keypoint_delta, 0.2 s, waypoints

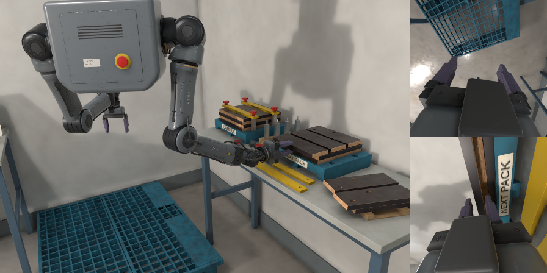R 341 545 1333, 89 0 45, 0 100 0, 32. L -486 524 1625, 0 100 0, 100 0 -6, 94. Base. Camera 1501, -2 34 94, 100 5 0

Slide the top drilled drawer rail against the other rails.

R494491497500499501500499501 L500500500 B500500500
